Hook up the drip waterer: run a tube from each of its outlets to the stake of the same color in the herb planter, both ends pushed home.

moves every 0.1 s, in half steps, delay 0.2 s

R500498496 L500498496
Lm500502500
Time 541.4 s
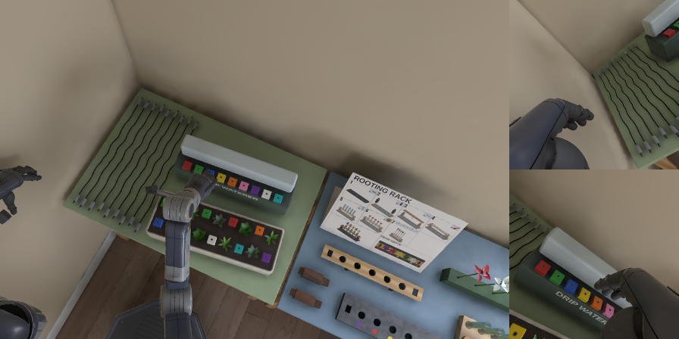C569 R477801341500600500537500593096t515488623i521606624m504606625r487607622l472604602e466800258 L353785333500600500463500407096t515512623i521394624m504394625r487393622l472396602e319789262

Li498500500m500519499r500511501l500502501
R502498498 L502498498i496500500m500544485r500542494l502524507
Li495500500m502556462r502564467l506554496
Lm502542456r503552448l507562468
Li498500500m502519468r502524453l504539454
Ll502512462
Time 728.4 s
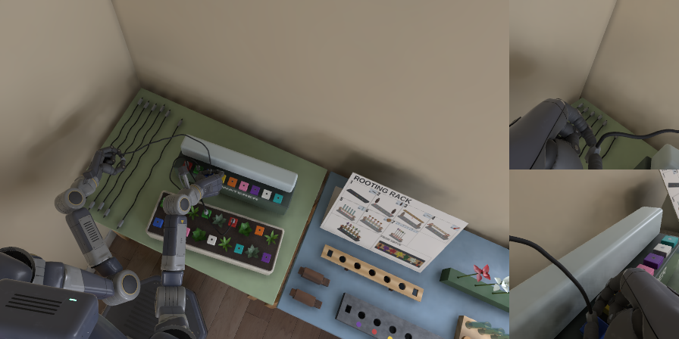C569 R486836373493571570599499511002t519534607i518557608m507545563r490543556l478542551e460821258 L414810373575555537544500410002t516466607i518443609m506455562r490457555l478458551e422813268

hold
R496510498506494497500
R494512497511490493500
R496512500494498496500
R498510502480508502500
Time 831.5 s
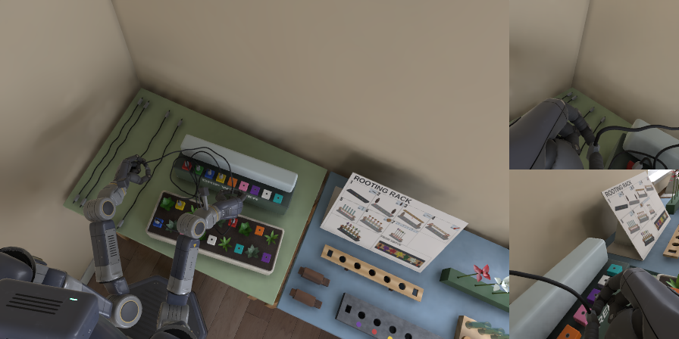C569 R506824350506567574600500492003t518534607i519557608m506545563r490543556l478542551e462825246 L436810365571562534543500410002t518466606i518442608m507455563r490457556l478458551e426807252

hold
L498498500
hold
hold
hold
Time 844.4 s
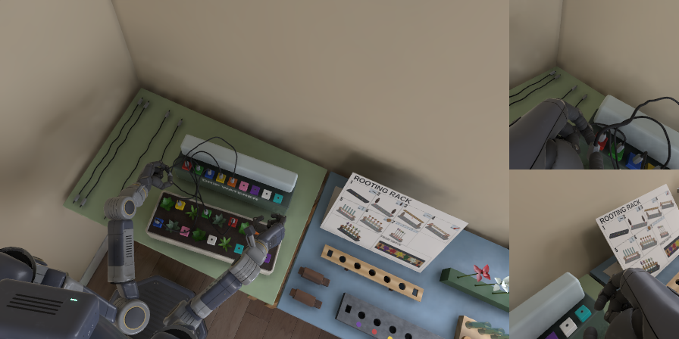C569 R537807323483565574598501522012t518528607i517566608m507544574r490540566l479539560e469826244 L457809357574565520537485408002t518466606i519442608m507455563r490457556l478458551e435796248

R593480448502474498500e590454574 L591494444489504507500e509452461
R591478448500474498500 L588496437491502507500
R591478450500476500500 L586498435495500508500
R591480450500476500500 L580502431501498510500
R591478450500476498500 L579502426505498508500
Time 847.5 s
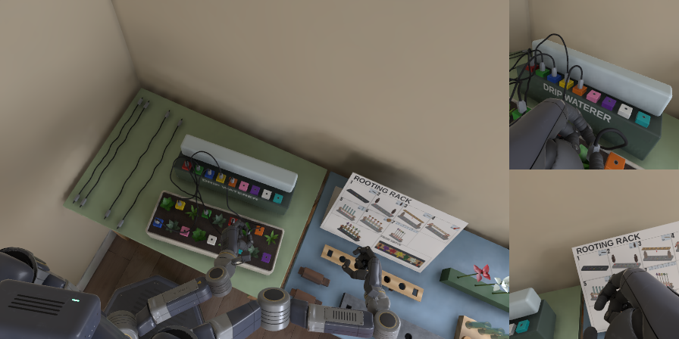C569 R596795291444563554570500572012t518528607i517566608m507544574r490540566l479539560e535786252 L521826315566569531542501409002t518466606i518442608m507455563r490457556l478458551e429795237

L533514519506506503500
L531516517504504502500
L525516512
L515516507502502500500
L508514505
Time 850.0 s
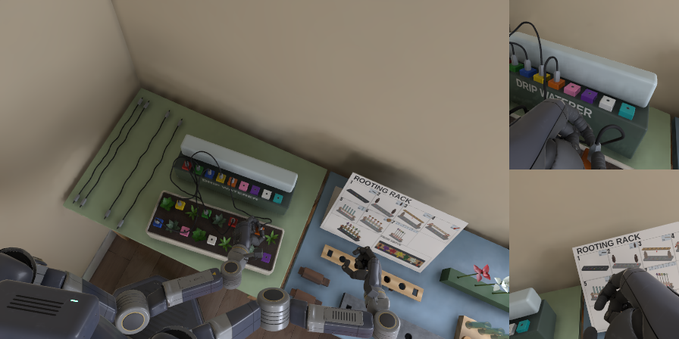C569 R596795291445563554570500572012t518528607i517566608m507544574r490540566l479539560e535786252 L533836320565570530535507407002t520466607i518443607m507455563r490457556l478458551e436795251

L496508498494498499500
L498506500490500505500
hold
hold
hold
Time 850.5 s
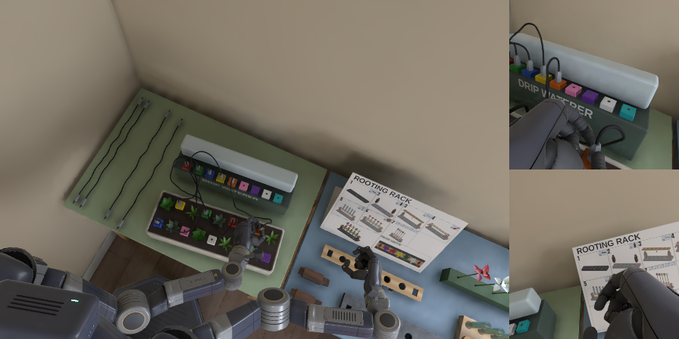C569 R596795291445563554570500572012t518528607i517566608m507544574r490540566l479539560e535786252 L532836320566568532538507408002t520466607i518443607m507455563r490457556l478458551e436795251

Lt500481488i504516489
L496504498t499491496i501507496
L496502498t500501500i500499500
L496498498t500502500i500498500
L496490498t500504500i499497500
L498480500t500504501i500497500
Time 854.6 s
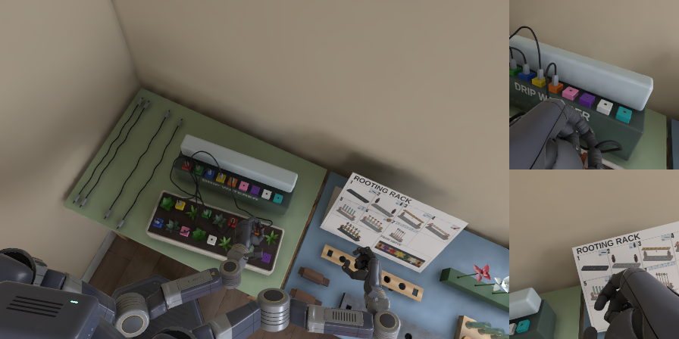C569 R596795290445563554570500572012t518528607i517566608m507544574r490540566l479539560e535786252 L533833320568567528533506406000t519461605i519448607m507456563r490458556l478458551e436795249

L490528499498474504500
L492524497498476504500i507526478
L492522499498494504500
L492520503498514502500
L492520503
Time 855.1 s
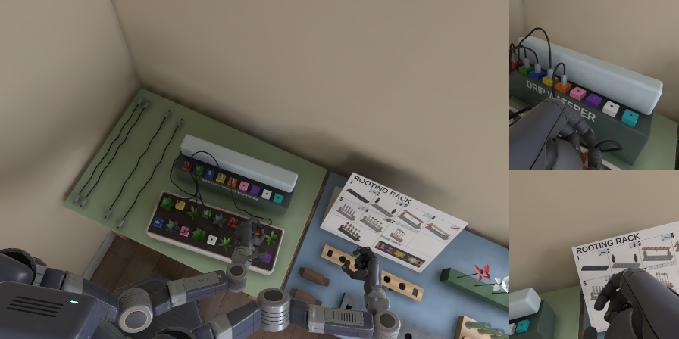C569 R596795290445563554570500571012t518528607i517566608m507544574r490540566l479539560e535786252 L533833320563568537545506411000t519461605i519448607m507456563r490457556l478458551e438792252

L492520501500504502500
hold
hold
Rt500499500i500501500 L492514501t503476483i506523481r500500501
L492506501t501488494i502510492m500500502r500501504l501502502
L492502501t499504500i499492499m499501508r500502507l500501504
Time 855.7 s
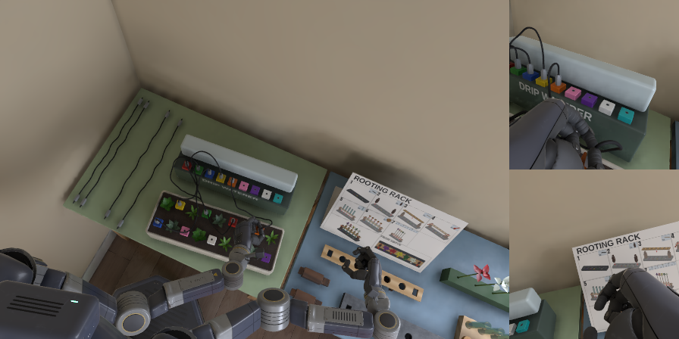C569 R596795291444563554570500572012t518528607i517566608m507544574r490540566l479539560e535786252 L533833320566568532538506408000t519461605i519448607m507456563r490457556l478458551e437794250

L492498501t499511502i498486500m499501510r500502508l500502505
L482494496t499513503i497484501m499500509l500501504
L473490490t499513503i498490501r500501503l500500502
L466482481t499504500i499497501r500500502l501500502e479506462
L458474478t500499499i500501500e474504454
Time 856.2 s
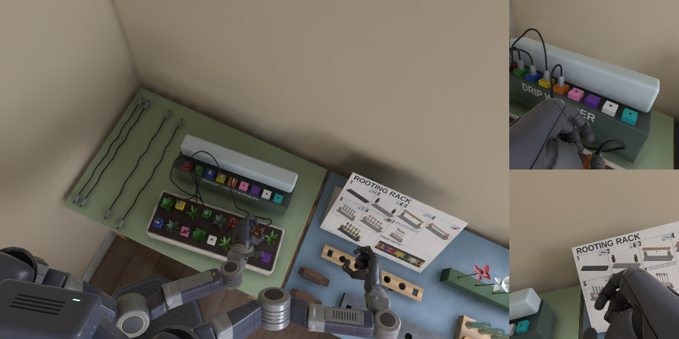C569 R596795291444563554570500572013t518527607i517567608m507544574r490540566l479539560e535786252 L530832320565569532539506408011t518472608i517434608m506456573r490459564l478461556e436795248

L450462476r500500501l501501502e468506449
L444450473t500498499l500500502e466502447
L438440473e465496445
L432436476500498502500l500500501e466492449
L425446504497492510500e485484465
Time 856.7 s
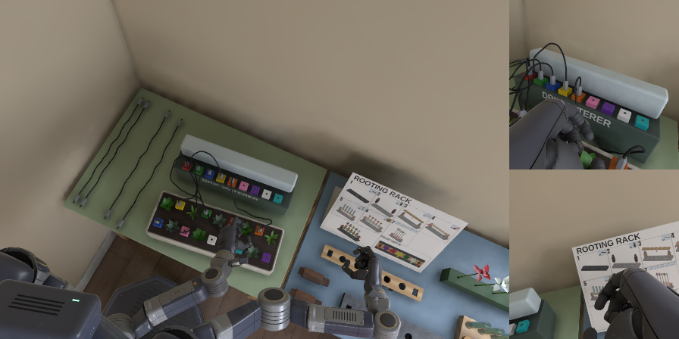C569 R596795291444563554570500572013t518527607i517567608m507544574r490540566l479539560e535786252 L518822314565569532538506408013t517472607i517433608m506456574r490460566l479461559e427797235

R494498501 L423460534494486518500e507476485
R485498507500502500500 L425470556494482522500e524472500
R473498514500504500500 L426478566494480524500e533470511
R458498522500506500500 L420482563492480525500e535470517
R447496528498508500500 L415484557490480525500e533472519
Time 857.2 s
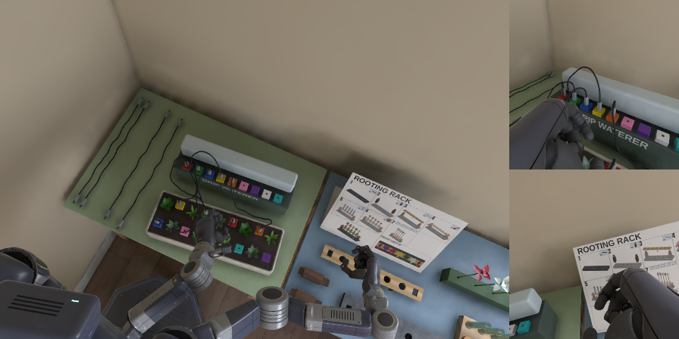C569 R595795292445563555571500571013t518527607i517567608m507544574r490540566l479539560e534787253 L498811320552578535547508412012t517472606i517433608m506456574r490460566l479461560e425792227

R435496533498508500500 L411488551488480525500e532474521
R426496540498510498500 L412490547488480525500e534474525
R418496545498512498500 L410496542486480525500e530478527
R412496549498512500500 L407504536484480525500e527480530
R407496550498514500500 L405510530482480523500e525484532
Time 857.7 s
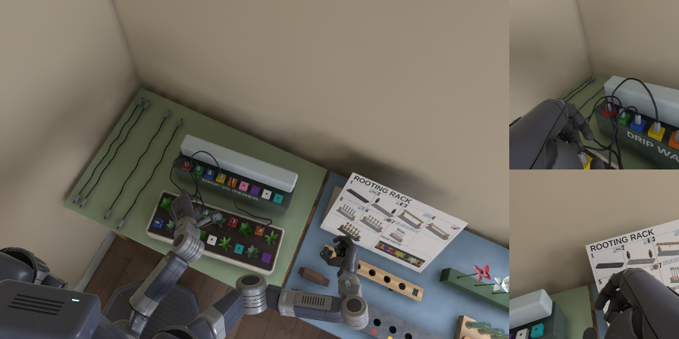C569 R576794303452565559577500563013t518527607i517567608m507544574r490540566l479539560e516801265 L471808336522592532561512422012t517472606i517433608m506456574r490460566l479461560e435783233

R407496550498514500500 L404514524482478523500e523488532
R407496550498512498500 L404522516480480522500e519492532
R407496550498512498500 L405532510478480520500e517496534
R407496550498514500500 L405538504476480518500e515500533
R407496550498514500500 L408544500476480518500e513506535
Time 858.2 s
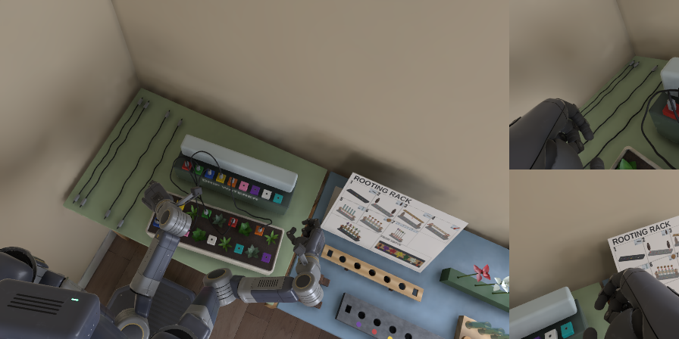C569 R554794315460566563584500554013t518527607i517567608m507544574r490540566l479539560e498810268 L447813341500598517572512431012t517472606i517433608m506456574r490460566l479461560e440780239

R407496552498512498500 L412550494475480516500e509510535
R409496552498512498500 L417556487475482514500e505514533
R409496550498514500500 L419560483475482512500e505514533
R407498550498514500500 L421562479473482510500e505514537
R407496550498514498500 L426564476473482508500e503516536
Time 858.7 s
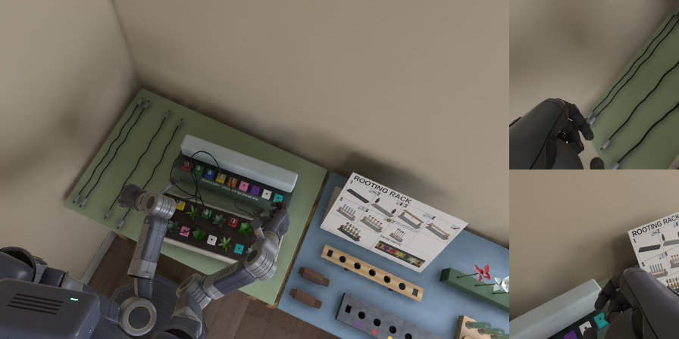C569 R530793330469568566591500542013t518527607i517567608m507544574r490540566l479539560e478818264 L423827339484598492581509443012t517472606i517433608m506456574r490460566l479461560e442782248

R409496550498514498500 L432566472473482508500e501518536
R418496547498512500500 L440564471475482506500e499518536
R424496542498510500500 L448558473480486504500e497518534
R435498537498510500500 L462554479484490503500e494518526
R443498531500508500500 L477552486490494501500e492520521
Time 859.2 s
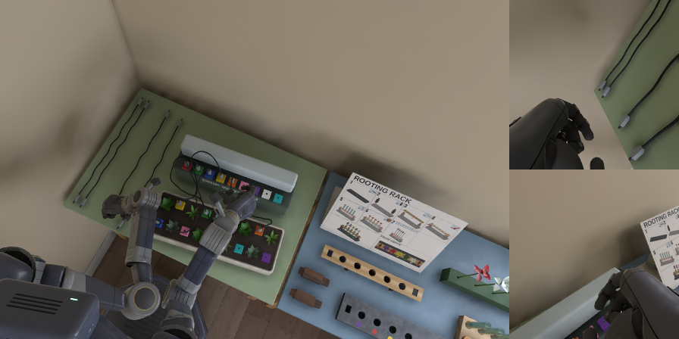C569 R505793345479570568596500529013t518527607i517567608m507544574r490540566l479539560e465820261 L403846330481591464590502457012t517472606i517433608m506456574r490460566l479461560e443787259

R454498524500506500500 L487544493496496502500e493518515
R464498517498506498500 L494536496
R479498508 L498520498
R494498501500500500500
hold
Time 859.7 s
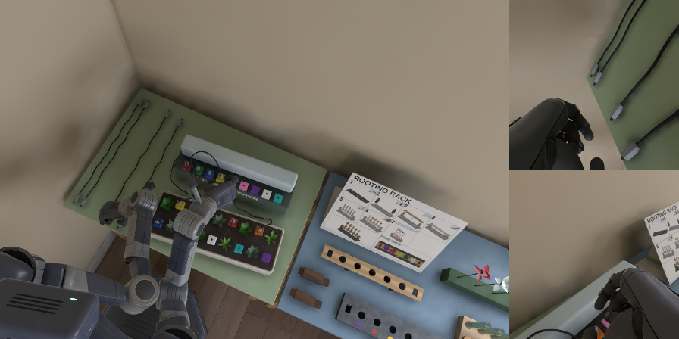C569 R494792351484571569597499523013t518527607i517567608m507544574r490540566l479539560e461819263 L400856328481589459592501460012t517472606i517433608m506456574r490460566l479461560e441791262

hold
hold
hold
R500500498 L500500498
R502502496 L502500498
hold
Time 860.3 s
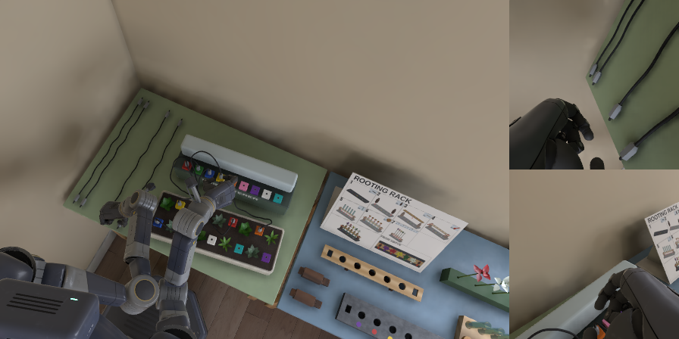C569 R494792351483571569597500524013t518527607i517567608m507544574r490540566l479539560e460818263 L400856328481589459592501460012t517472606i517433608m506456574r490460566l479461560e441792262

hold
hold
L498504500500494500500
L498508498502490498500
L500512498502486498500
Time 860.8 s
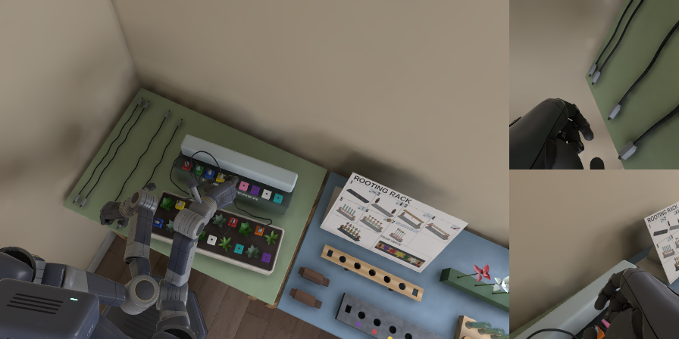C569 R495793351483571569597500524013t518527607i517567608m507544574r490540566l479539560e461819263 L400857328482589459592501460012t517472606i517433608m506456574r490460566l479461560e441792262

L500514498502482500500
L500518498504478500500
L500520498504478498500
L500520496504478498500
L500520498504480498500
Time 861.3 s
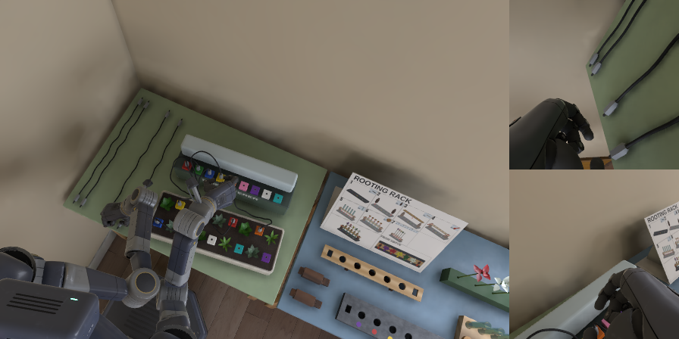C569 R495793351483571569597500524013t518527607i517567608m507544574r490540566l479539560e461819263 L401861328489590459597501476012t517472606i517433608m506456574r490460566l479461560e441792266

R498498498 L500526498502486498500
L500530498500492498500e496504518
L500528498e497504514
L500522500
L496512502496510500500
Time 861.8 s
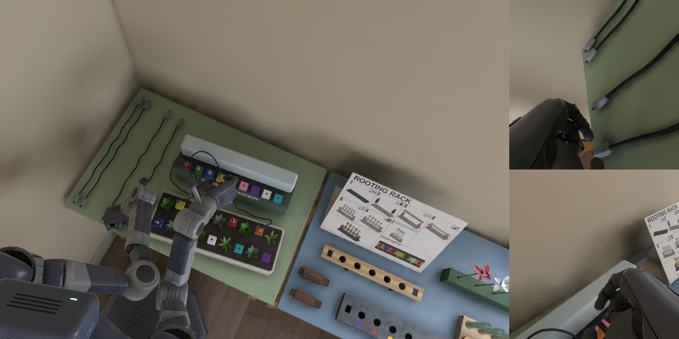C569 R494793351483571569597500524013t518527607i517567608m507544574r490540566l479539560e461819263 L401868328496591459599500489012t517472606i517433608m506456574r490460566l479461560e440794271

L496504506490522499500
L495500508486526497500
L493502507486526497500
L493502507486526497500
L495502508486526497500
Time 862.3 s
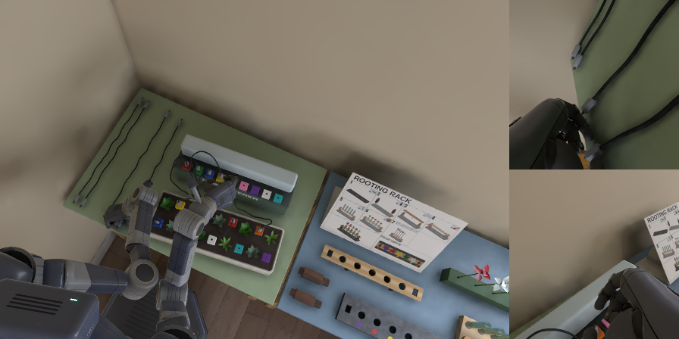C569 R494793351483571569597500524013t518527607i517567608m507544574r490540566l479539560e461819263 L400870329490588453597497475012t517472606i517434607m506456574r490460566l479461560e439795272

L495502508484526497500e500500504
L496502506486526497500i499499502e501498506
L496504504492516497500
hold
Li499497502
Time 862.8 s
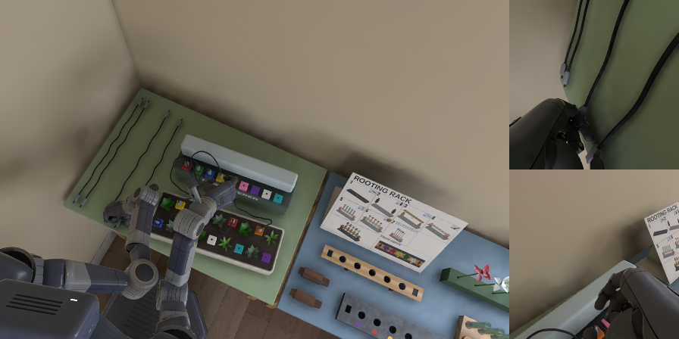C569 R495793351483571569597500524013t518527607i517567608m507544574r490540566l479539560e461818263 L399870331480582446589491455011t517472606i518435607m506456574r490460566l479461560e438796273

hold
Lt500496500i500502502
Lt500495500i500504501
hold
Lt501497500i501505500
hold
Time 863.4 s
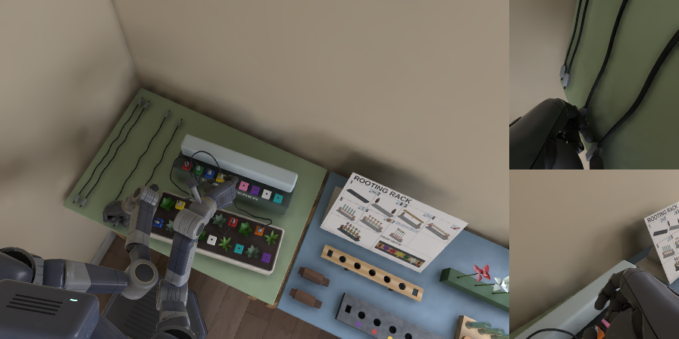C569 R494793351483571569597500524013t518527607i517567608m507544574r490540566l479539560e461818263 L398870331480582446588491454006t517468606i518438607m506456574r490460566l479461560e438796273

Lt500498500i500505500
Lt500503500
Lt501497498i501504498
Lt502485492i503514492m500500497r500500497l500500498
Lt503475484i505522484l501500497
Lt503474482i505524482m500500497r500500497
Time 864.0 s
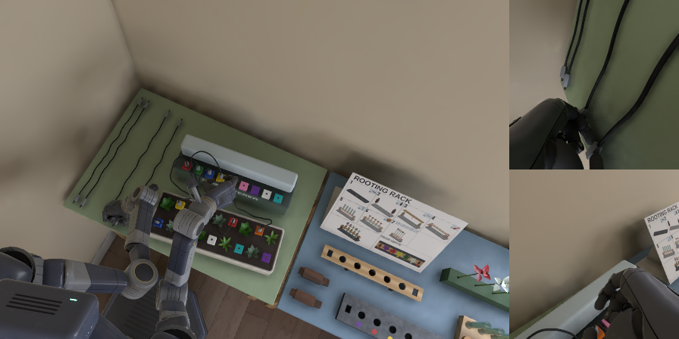C569 R494793351483571569597500524013t518527607i517567608m507544574r490540566l479539560e461818263 L398870331480582446588491454004t518468606i518441607m506456574r490460566l479461560e438796273

L504498498i505525482m500500497r500500497l501499497
L502492496t503476484m500500497r500500497
L500492498m500500497r500500497l500500498
L500496498t503480487i505523484m500500497r500500497l500500498
Lt502484490i504520487m500500497l500500498
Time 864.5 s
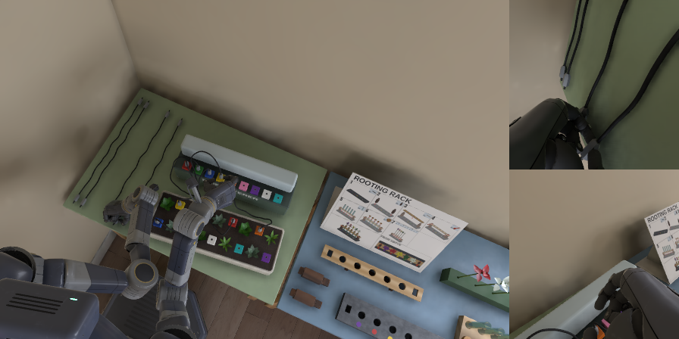C569 R494793351483571569597500524013t518527607i517567608m507544574r490540566l479539560e461819263 L399869331480582446588491454000t518463604i519441607m506456569r490460562l479460555e438796272

Lt501488493i503516490m500500497r500499497l500499498
Lt500491495i502513492m500500497l500499498
L500502498m501500497r500499497l500499498
L498506498
Lt503486493i495512493m500499498r499499499l500499499
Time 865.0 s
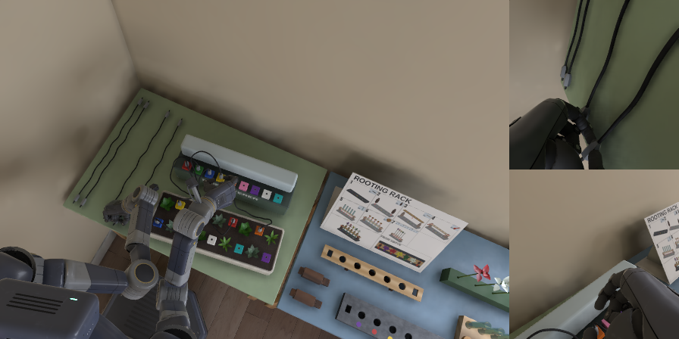C569 R494793351483571569597500524013t518527607i517567608m507544574r490540566l479539560e461818263 L399869331480582446588490454000t518464605i521442607m506456565r490459558l479460552e439795272

Lt505483491i495513492m500499499r499498500
Lt506480489i497516489
Lt506478486i501521483
Lt504480488i503519486
Lt501492496i502508495
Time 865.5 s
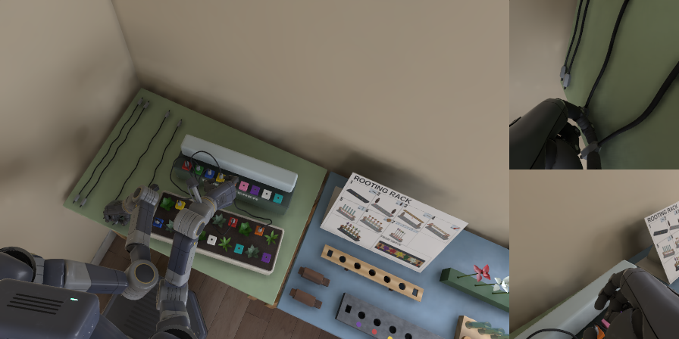C569 R495793351483571569597500524013t518527607i517567608m507544574r490540566l479539560e461819263 L399869331480582446588491454001t517464605i520442608m507455562r490457556l478458551e438796272

Lt498501500i501500500
Lt499502500i501498500
L500502500t499504501i500497500
Lt500504500i500496500
Lt500507501i499491501m500501505r500501502l500501501
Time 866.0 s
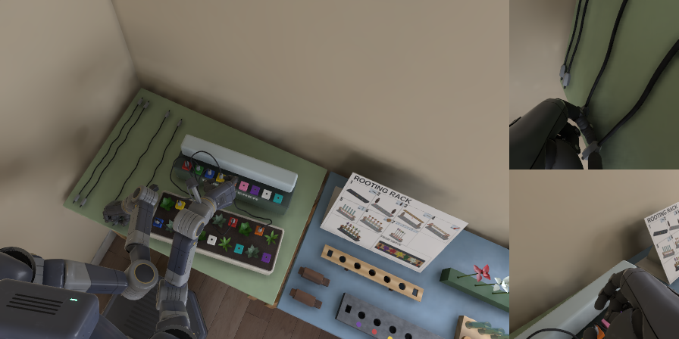C569 R494793351483571569597500524013t518527607i517567608m507544574r490540566l479539560e461818263 L399869331480582446588491454003t517466606i520441607m507455562r490457556l478458551e438796272

Lt500505500i498490501m500501506r501503504l501502505
Lt501502500i498490502m500500507r500501505l500501504
Li498493501m500500506r500501503l500501503
Li497496501m499500506r500500502l501502503
Lr500500502l501502503
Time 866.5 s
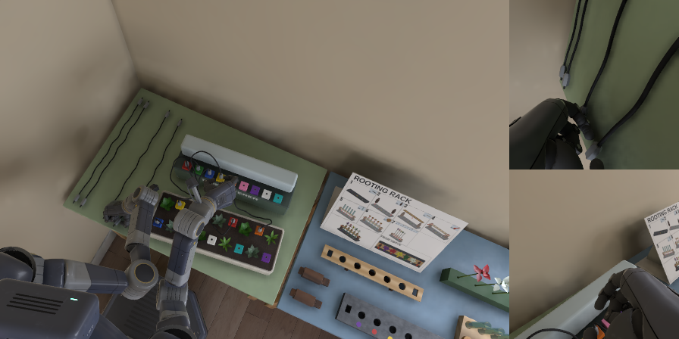C569 R495793351483571569597500524013t518527607i517567608m507544574r490540566l479539560e461818263 L399870331480582446588491454014t517473606i518433607m507456568r490459560l478460554e438796272

Li498499501r500500502
Li499500501m500500501r500500502
Li499501501r500500502l500499501
Lr500500502
L500488498i499502501r500500502l500499501
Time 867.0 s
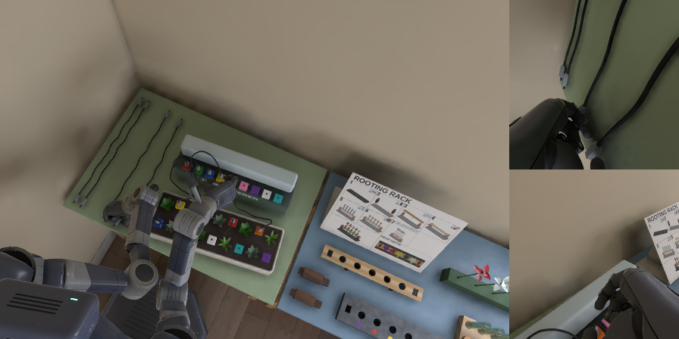C569 R494793351483571569597500524013t518527607i517567608m507544574r490540566l479539560e461818263 L399870331480582446588491454014t518472606i517430607m506456574r490459563l479462558e438796272

L500472498i499502501
L500460498506496501500i500502500
L502454496512492503500i500502499
L504460494516488503500
L504470494516488503500i500501499
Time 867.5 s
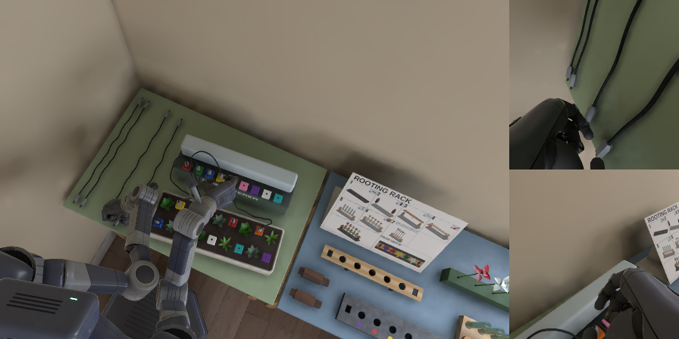C569 R494793351483571569597500524013t518527607i517567608m507544574r490540566l479539560e461818263 L399865331481583447589491455013t518472606i517432609m506456574r490459566l478461559e439794271

L502478496514490503500
L500484498512492503500e505490492
L500490498508494501500e504492496
hold
hold
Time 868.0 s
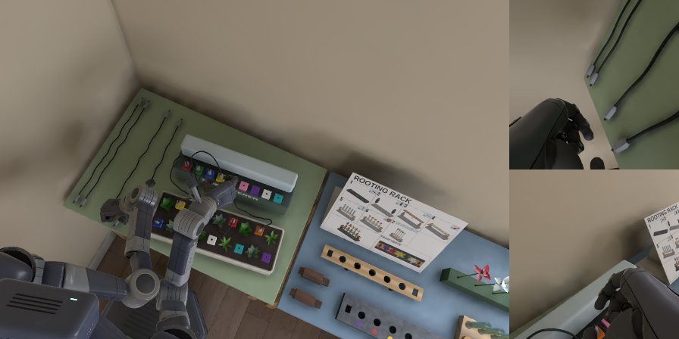C569 R494793351483571569597500524013t518527607i517567608m507544574r490540566l479539560e461818263 L400857330483589457593500463013t517472606i517433608m506456574r490459566l478461559e441792266

hold
L498506498496502500500
L498514500492504499500
L496520502488506497500
L494524501484506497500
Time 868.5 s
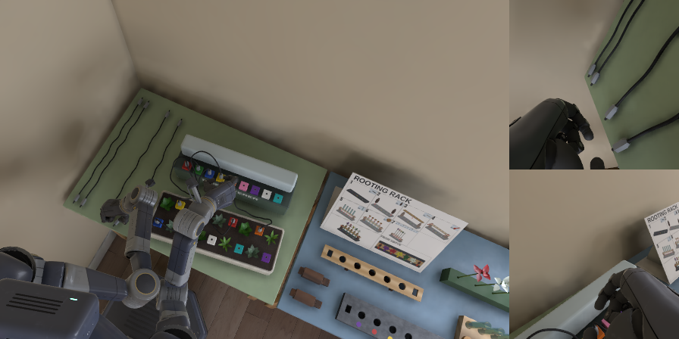C569 R494793351483571569597500524013t518527607i517567608m507544574r490540566l479539560e461818263 L400858330483588456593499463013t517472606i517433608m506456574r490459566l478461559e441792266

L494528499484506497500
L496530500486508497500
L496532500490506497500
L498532500
L498528500e495506514
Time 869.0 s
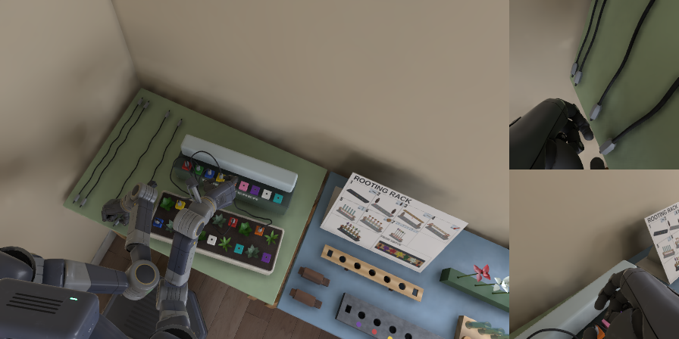C569 R494793351483571569597500524013t518527607i517567608m507544574r490540566l479539560e461818263 L399865331483582446590491458013t517472606i517433608m506456574r490459566l478461559e440794272

L498520498500500500500
L500510498
hold
Li500500501
hold
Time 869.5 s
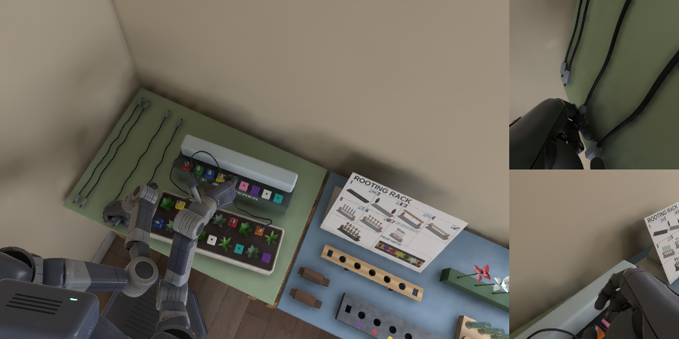C569 R494793351483571569597500524013t518527607i517567608m507544574r490540566l479539560e461818262 L399870331482582445590491458012t517472606i517433607m506456574r490459566l478461559e438796274

Lt500497500i500503501
Lt500496500i500504501
hold
Lt500497500i501505500
hold
Li501505500
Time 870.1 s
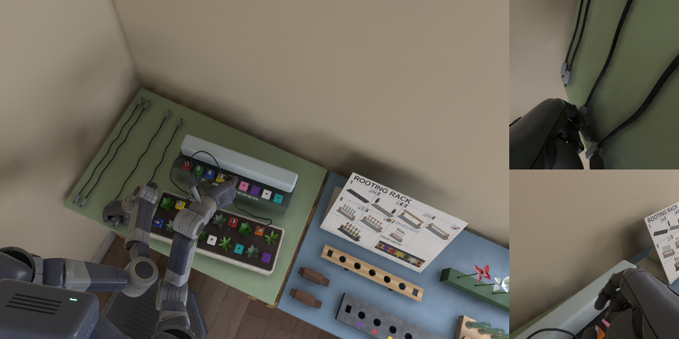C569 R494793351483571569597500524013t518527607i517567608m507544574r490540566l479539560e461818262 L398870331482582445590492458008t517469606i518435608m506456574r490459566l478461559e438796274

Lt500498500
Li500504500
Lt500498500i500504500
Lt500502500i500500501
Lt501491495i502510495m500500498r500500499l500500499
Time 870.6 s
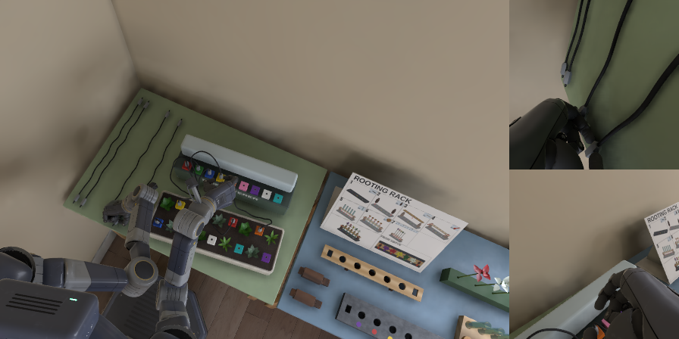C569 R494793351483571569597500524013t518527607i517567608m507544574r490540566l479539560e461818262 L398870331482582445590492458004t517466606i518439607m506456574r490459566l478461559e438796274

Lt503480488i504519488m500500497r500500497l501500497
Lt504473482i506525482m500500497
L502498496m500500497r500500497
L502492496t504474481i506525482m500500497r500500497l501499498
L500492498t504473480m500500497l501499498
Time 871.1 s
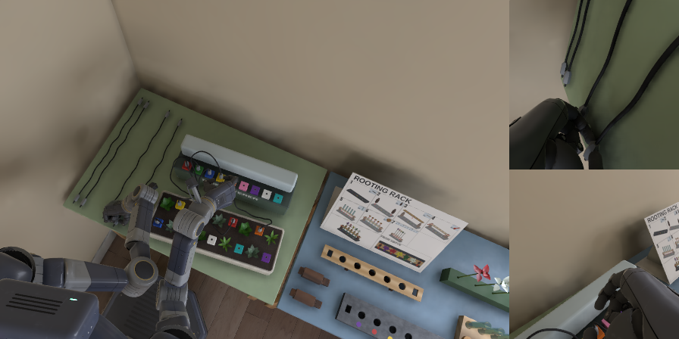C569 R494793351483571569597500524013t518527607i517567608m507544574r490540566l479539560e461818262 L398870331482582445590491458001t518465606i518441607m506456571r490460563l479461557e438796274

Lt503476483i505522484m500500497r500500497l500500498
Lt502481486i504519487m500500497r500500497l500500498
Lt500485490i503515491m500500497l500500498
Lt500488492i502512493m500500497r500499497l500499498
Lm500500497l500499498
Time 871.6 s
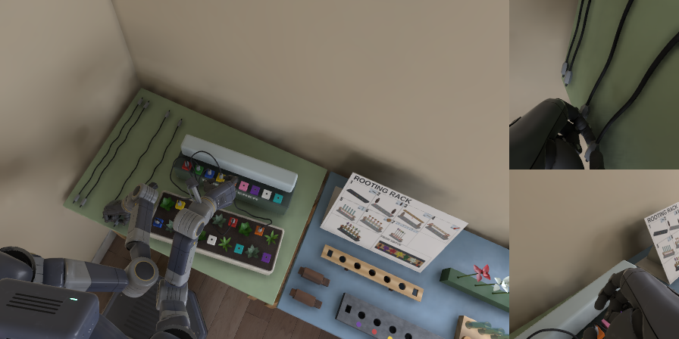C569 R494793351483571569597500524013t518527607i517567608m507544574r490540566l479539560e461818262 L399869331483582445590491458001t519464607i519441608m506456566r490460559l479460553e439795274

hold
Rt500499500i500501500 Lm500499498r499499499l500499499
Rt499497500i499503500 L500490498t500490493i502510494
L500476498t500491494i502509495r499499499
Ri500502500 L500458500500500498500t500491495r500498499
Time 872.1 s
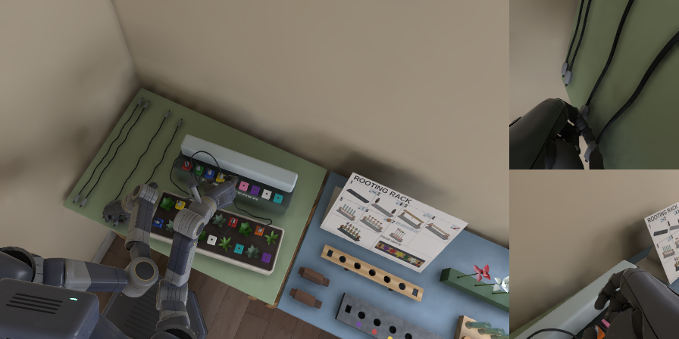C569 R494793351483571569597500524014t518527607i517567608m507544574r490540566l479539560e461818262 L399869331483582445590491458001t518465606i518441607m506456563r490458556l478459551e439795274

L500446504502500496500t500492495i502508496
L503454516509502491500t500492496i501508496e516476499
L507474533516506481500e514478505
L510486545520506476500i501507496e509482509
L512490551524506474500e507486509
